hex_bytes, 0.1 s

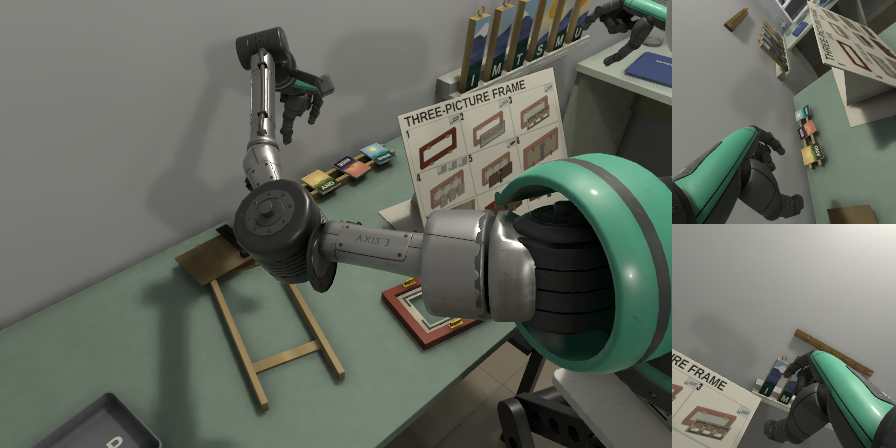R 500 417 1033, -46 81 35, -45 -56 70, 44, tips 15 6 124, 15 87 126, 6 43 74, -10 40 66, -21 39 59. L -64 524 896, -13 98 11, -53 3 -85, 41, tips 15 -8 124, 15 -85 125, 7 -44 74, -10 -40 66, -21 -39 60. Base. Camera 743, 0 64 76, 100 0 0

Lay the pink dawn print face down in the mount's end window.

8008008008008008008B68008008008008008008008008008008008008008008008017FC7FC8008008009198008008008008008008008008008008008008008008007EF7F777B
